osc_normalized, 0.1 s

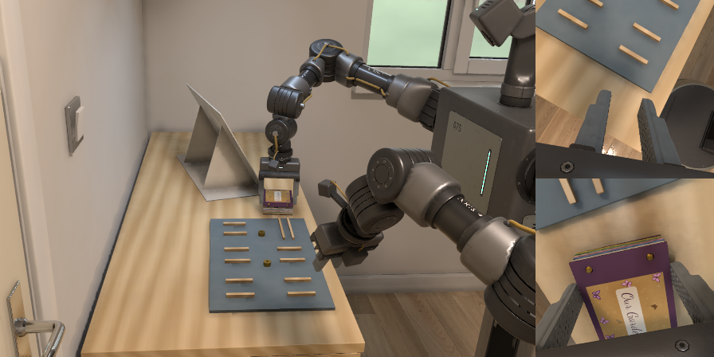R 470 -377 855, 0 0 -100, 99 -15 0, 84. L 482 179 976, 14 -55 -82, -97 -26 1, 28. Base. Camera 747 1015 1483, -16 -91 -37, -99 16 4

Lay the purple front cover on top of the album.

[0.001, -0.001, -0.010, -0.009, -0.009, 0.000, -0.71, 0.000, 0.000, 0.000, 0.000, 0.000, 0.000, 0.50, 0.000, 0.000, 0.000]
